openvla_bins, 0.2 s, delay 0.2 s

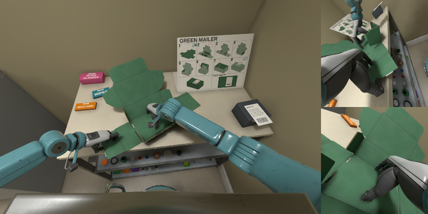R -45 64 702, -12 63 76, -46 -72 52, 60, tips 15 -4 124, 15 99 125, 6 44 74. L -238 174 625, 6 54 84, -78 55 -29, 30, tips 15 -15 108, 16 -77 107, 6 -44 75. Base. Head 0 54. Camera 624, 0 -58 -81

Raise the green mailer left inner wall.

128 128 128 128 128 128 153 128 128 128 128 128 128 128 128 128 134 118 121 128 128 128 73 128 127 128 128 128 128 128 128 128 128 128 128 128 128
